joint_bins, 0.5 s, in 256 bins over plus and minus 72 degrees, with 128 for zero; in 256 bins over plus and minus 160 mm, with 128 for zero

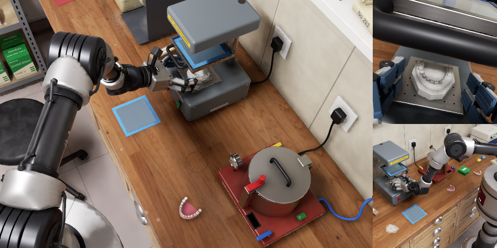R joints -7 74 81 -117 55 -23, 714 -106 154, 66 -65 -38, -70 -71 0, 91. Torso joints 300. Camera -80 -309 1166, 51 13 -85, 29 -96 3

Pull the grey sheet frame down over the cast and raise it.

115 115 152 135 136 138 194 128
